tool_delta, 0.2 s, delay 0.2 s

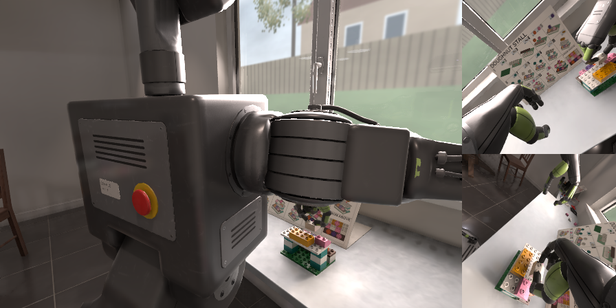R 220 356 623, 0 100 0, -61 0 79, 11, tips 18 29 107, 18 64 108, 6 44 66, -10 42 59, -22 41 53. L 28 288 757, 0 100 0, -81 0 -58, 40, tips 15 -19 125, 24 -74 126, 6 -74 125, -10 -40 66, -21 -39 59. Base. Camera 1234, -1 22 97, 100 3 0

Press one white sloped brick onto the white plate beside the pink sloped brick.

R501498518499501504489t500504498i500496499m500500500r500500500l500500500 L500500500500500500499t500500500i500500500m500500500l500500500 B500500500
